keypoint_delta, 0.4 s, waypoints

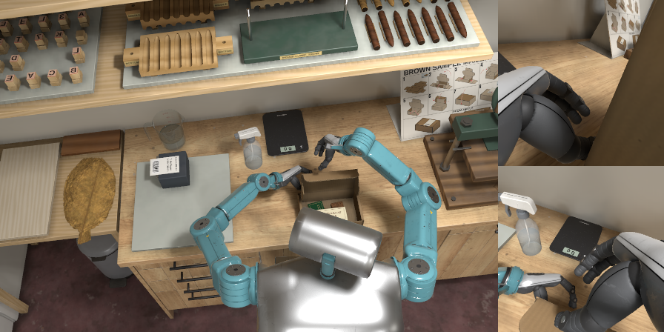R 126 1399 894, -46 86 -21, -5 21 98, 53, tips 15 13 124, 22 80 125, 4 81 125. L 106 1616 918, 75 59 -30, -37 0 -93, 30, tips 15 -24 124, 21 -69 125, 4 -69 125. Base. Camera 1676, -7 84 53, 100 8 0

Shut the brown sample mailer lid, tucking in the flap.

R502558514499469463496495444t500501500i499500500m500499500 L499500493503501505500501506t500500500i500500500m500499500 B500500500
